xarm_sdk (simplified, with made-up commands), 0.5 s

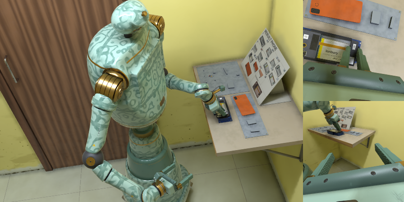R 322 -270 912, 46 88 -7, 87 -43 24, 110. L 404 184 877, 47 24 -85, 46 -89 0, 18. Base. Camera 741 -1170 2285, -36 64 -68, 92 37 -14
right.set_servo_cartesian([322.4, -269.6, 911.6, 106.2, -75.3, 136.8])
right.set_gripper_position(850)
left.set_servo_cartesian([404.3, 183.8, 876.7, 179.9, -31.8, 27.3])
left.set_gripper_position(141)
base.move(0.0, 0.0, 0.0)

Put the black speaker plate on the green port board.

right.set_servo_cartesian([322.6, -269.5, 911.6, 106.2, -75.3, 136.8])
left.set_servo_cartesian([404.6, 183.9, 870.4, 179.9, -31.8, 27.4])
left.set_gripper_position(131)
base.move(-0.1, 0.0, 0.0)
